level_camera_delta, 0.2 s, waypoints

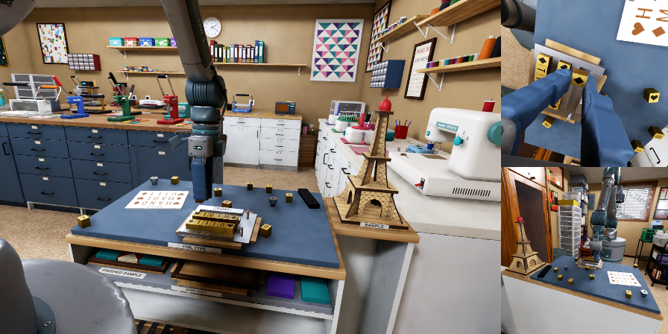R -107 259 597, -2 100 -9, 12 10 99, 21. Base. Camera 340, 1 30 96, 100 -3 0

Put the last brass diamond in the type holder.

R509507503500505499498 B500500500
